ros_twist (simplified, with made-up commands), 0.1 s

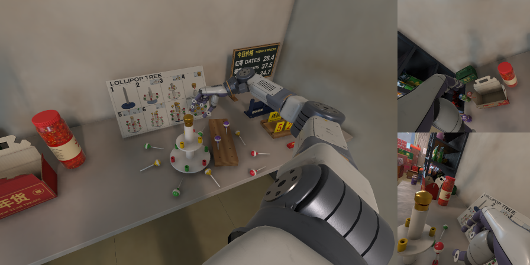R 525 -536 181, 17 50 -85, 79 45 42, 23, tips 15 20 125, 15 73 126, 6 44 74, -10 40 66, -21 39 60. L 623 80 547, 0 0 -100, -100 0 0, 96, tips 15 12 123, 21 -106 124, 4 -106 125, -13 -107 122, -28 -104 102. Base. Head -48 42. Camera 105 -62 631, 50 -56 -66, -75 -66 0

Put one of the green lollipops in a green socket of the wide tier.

right_twist: {linear: {x: 0.031, y: -0.028, z: -0.100}, angular: {x: -0.67, y: 0.10, z: -0.23}}
right_gripper: {position: 0.023}
right_thumb: {thumb_x: 0.000, thumb_y: 0.000, thumb_z: 0.000}
right_index: {index_x: 0.000, index_y: 0.000, index_z: 0.000}
right_middle: {middle_x: 0.000, middle_y: 0.000, middle_z: 0.000}
right_ring: {ring_x: 0.000, ring_y: 0.000, ring_z: 0.000}
right_little: {little_x: 0.000, little_y: 0.000, little_z: 0.000}
left_twist: {linear: {x: 0.000, y: 0.000, z: 0.000}, angular: {x: 0.00, y: 0.00, z: 0.00}}
left_gripper: {position: 0.096}
left_thumb: {thumb_x: 0.000, thumb_y: 0.000, thumb_z: 0.000}
left_index: {index_x: 0.000, index_y: 0.000, index_z: 0.000}
left_middle: {middle_x: 0.000, middle_y: 0.000, middle_z: 0.000}
left_ring: {ring_x: 0.000, ring_y: 0.000, ring_z: 0.000}
left_little: {little_x: 0.000, little_y: 0.000, little_z: 0.000}
cmd_vel: {linear: {x: 0.000, y: 0.000}, angular: {z: 0.00}}
head: {pan: 0.00, tilt: 0.00}
